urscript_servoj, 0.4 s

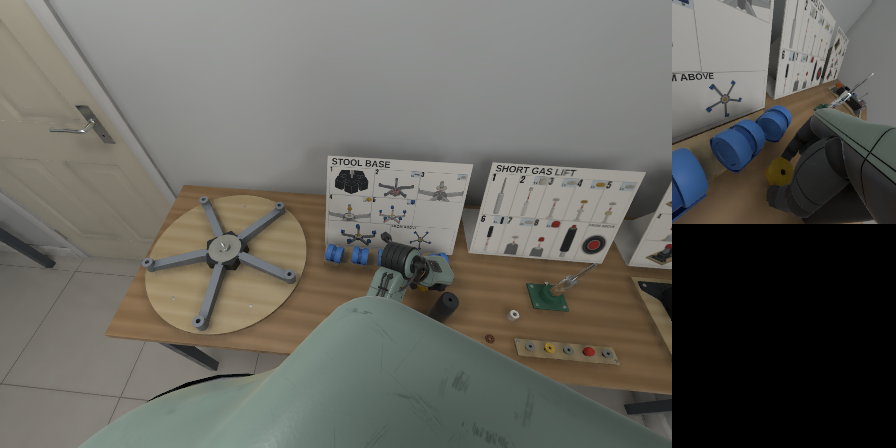R joints 87 6 104 -27 -83 46, 24 -512 815, 0 0 -100, -72 -70 1, 22, tips 19 27 149, 20 83 150, 8 53 78, -13 50 70. Torso joints 654. Base. Head -61 54. Camera 65 -64 1625, 29 -51 -81, -87 -49 0
servoj([1.5240, 0.0966, 1.8095, -0.4749, -1.4527, 0.7942])
rq_move(206)
set_thumb([0.019, 0.027, 0.149])
set_index([0.020, 0.083, 0.150])
set_middle([0.008, 0.053, 0.078])
set_ring([-0.013, 0.050, 0.070])
set_torso([0.654])
set_base([0.000, 0.000, 0.0000])
set_head([-1.0591, 0.9488])

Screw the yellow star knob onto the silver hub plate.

servoj([1.3794, -0.0295, 1.9970, -0.4059, -1.4568, 0.6427])
rq_move(238)
set_thumb([0.021, 0.044, 0.145])
set_index([0.022, 0.066, 0.146])
set_middle([0.008, 0.054, 0.076])
set_ring([-0.013, 0.051, 0.068])
set_base([0.000, 0.000, -0.0001])
